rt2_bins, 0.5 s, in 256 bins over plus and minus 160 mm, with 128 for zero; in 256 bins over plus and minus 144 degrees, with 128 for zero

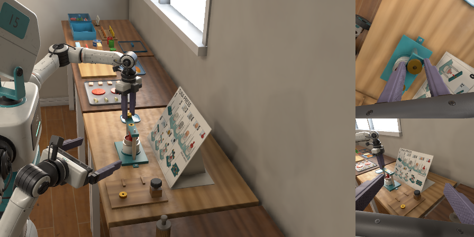R 346 -248 1255, 56 80 -23, 77 -60 -21, 128. L 472 440 1026, 0 0 -100, 68 73 0, 39. Base. Camera 368 -1322 1926, 16 87 -46, 99 -15 6

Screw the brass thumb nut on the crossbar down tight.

0 128 128 128 128 128 128 0 128 128 128 128 128 129 255 128 128 128
